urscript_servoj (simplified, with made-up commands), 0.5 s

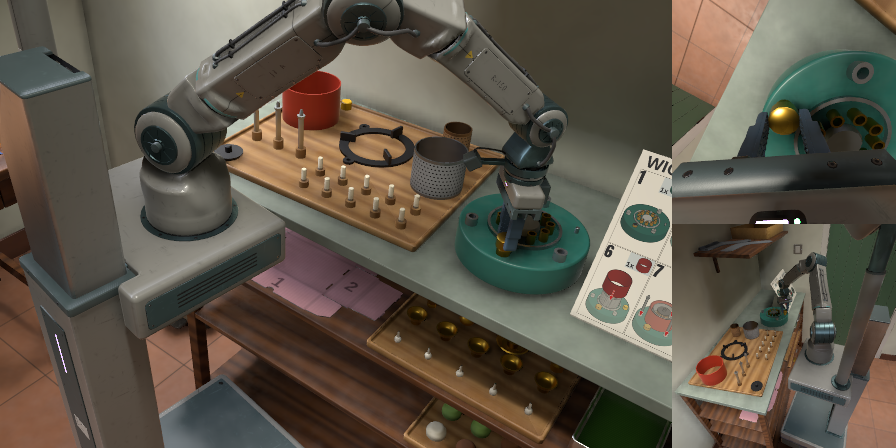R joints 69 44 31 94 -28 51 -163, 430 -407 108, -1 1 -100, 69 72 0, 34. Torso joints 586. Base. Camera -450 -823 786, 59 55 -59, 71 -71 4
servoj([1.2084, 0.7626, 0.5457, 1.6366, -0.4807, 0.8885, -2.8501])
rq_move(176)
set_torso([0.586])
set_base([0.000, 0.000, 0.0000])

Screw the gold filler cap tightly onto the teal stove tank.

servoj([1.2068, 0.7836, 0.5413, 1.6400, -0.4845, 0.8706, -2.8485])
rq_move(198)
set_base([0.000, 0.000, 0.0002])
